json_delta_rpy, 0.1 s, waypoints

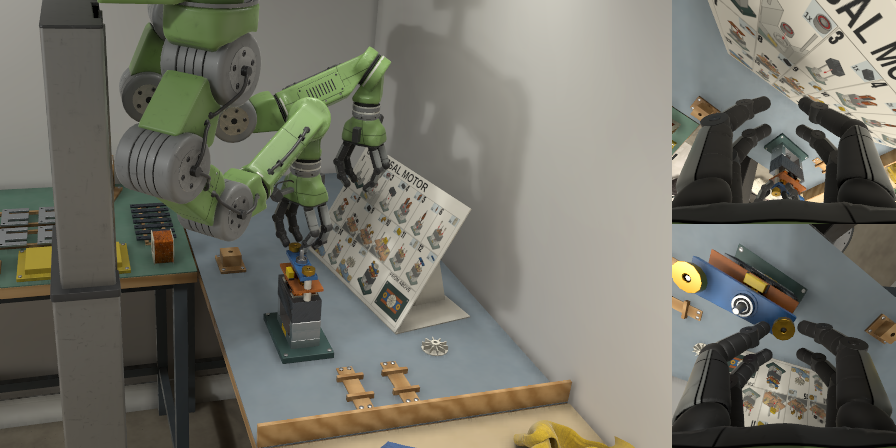R 297 25 988, -1 -1 -100, -54 84 0, 30, tips 19 -22 146, 18 23 146, -18 23 146, -18 -23 146. L 475 200 1040, 0 0 -100, 73 -68 0, 30, tips 19 23 147, 18 -23 147, -18 -23 147, -18 23 147. Base. Camera -103 -1388 1703, 29 86 -42, 96 -29 7

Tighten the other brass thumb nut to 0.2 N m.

{"right": {"position": {"x": -5.7, "y": 6.3, "z": 0.2}, "rotation": {"roll": 0.0, "pitch": 0.2, "yaw": 28.0}, "grip": 0.23, "index": {"index_x": 0.0, "index_y": 0.2, "index_z": -0.1}, "middle": {"middle_x": 0.0, "middle_y": -0.5, "middle_z": 0.0}, "ring": {"ring_x": 0.0, "ring_y": 0.4, "ring_z": 0.0}}, "left": {"position": {"x": 0.1, "y": -0.2, "z": 0.0}, "rotation": {"roll": 0.3, "pitch": 0.2, "yaw": 0.3}, "index": {"index_x": 0.0, "index_y": 0.3, "index_z": -0.1}, "middle": {"middle_x": 0.0, "middle_y": 0.6, "middle_z": 0.1}, "ring": {"ring_x": 0.0, "ring_y": -0.9, "ring_z": -0.1}}, "base": {"forward": 0.4, "left": 0.0, "turn_left": 0.0}}
